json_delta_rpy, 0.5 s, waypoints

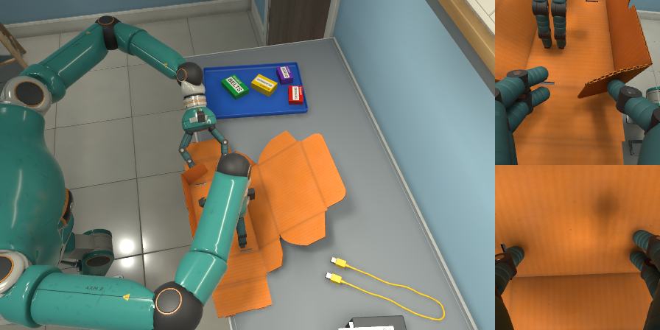R 555 -89 18, 2 1 -100, -3 100 1, 110, tips 0 -64 145, 12 63 146, -12 63 147. L 510 74 53, 3 -82 -57, -100 -3 0, 59, tips 0 40 145, 12 -37 146, -12 -37 146. Base. Camera 466 -568 991, 13 54 -83, 98 -21 1

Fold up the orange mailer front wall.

{"right": {"position": {"x": -0.2, "y": -4.0, "z": -14.2}, "rotation": {"roll": 0.5, "pitch": 0.4, "yaw": 0.2}, "grip": 0.89, "thumb": {"thumb_x": 0.0, "thumb_y": -2.9, "thumb_z": -0.2}, "index": {"index_x": 0.0, "index_y": -1.1, "index_z": 0.9}, "middle": {"middle_x": 0.0, "middle_y": 0.2, "middle_z": -0.5}}, "left": {"position": {"x": 3.0, "y": -31.4, "z": 7.4}, "rotation": {"roll": -0.4, "pitch": 0.0, "yaw": 0.6}, "grip": 0.45, "thumb": {"thumb_x": 0.0, "thumb_y": -2.6, "thumb_z": -0.1}, "index": {"index_x": 0.0, "index_y": 0.4, "index_z": 0.3}, "middle": {"middle_x": 0.0, "middle_y": 0.4, "middle_z": 0.1}}, "base": {"forward": 0.0, "left": 0.1, "turn_left": 0.0}}
